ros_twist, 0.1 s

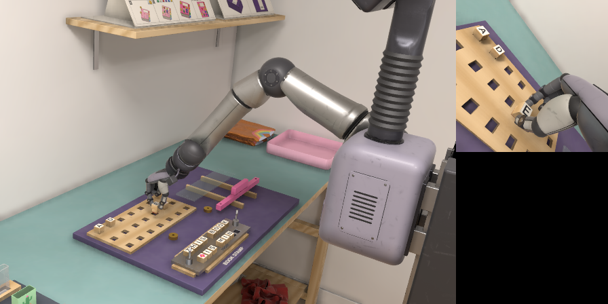R 618 -128 80, -1 -1 -100, 100 -2 -1, 7, tips 13 25 104, 13 51 105, 6 36 60, -8 34 53. Base. Camera -90 898 726, 41 -84 -36, -87 -48 11

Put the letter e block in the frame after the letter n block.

twist: {linear: {x: -0.176, y: -0.058, z: 0.005}, angular: {x: 0.00, y: 0.00, z: 0.00}}
gripper: {position: 0.000}
thumb: {thumb_x: 0.000, thumb_y: 0.000, thumb_z: 0.000}
index: {index_x: 0.000, index_y: 0.000, index_z: 0.000}
middle: {middle_x: 0.000, middle_y: 0.000, middle_z: 0.000}
ring: {ring_x: 0.000, ring_y: 0.000, ring_z: 0.000}
cmd_vel: {linear: {x: 0.000, y: 0.000}, angular: {z: 0.00}}
